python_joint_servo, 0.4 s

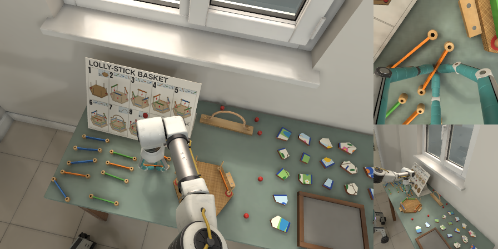R joints 56 29 -77 64 -115 73 17, 572 -141 16, 0 0 -100, -95 -32 0, 8, tips 0 -11 199, 9 5 199, -9 5 199. Torso joints 457. Base. Camera 287 -320 972, 46 12 -88, 36 -93 6
arm.servo_j([0.978, 0.506, -1.345, 1.114, -2.014, 1.283, 0.293])
arm.gripper.move(0.008)
arm.move_thumb(0.000, -0.011, 0.199)
arm.move_index(0.009, 0.005, 0.199)
arm.move_middle(-0.009, 0.005, 0.199)
torso.move(0.457)
base.move(0.000, 0.000, 0.000)

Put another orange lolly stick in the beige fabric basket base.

arm.servo_j([0.977, 0.504, -1.345, 1.112, -2.015, 1.281, 0.293])
arm.gripper.move(0.000)
arm.move_thumb(0.000, -0.007, 0.198)
arm.move_index(0.003, 0.002, 0.198)
arm.move_middle(0.000, 0.000, 0.198)
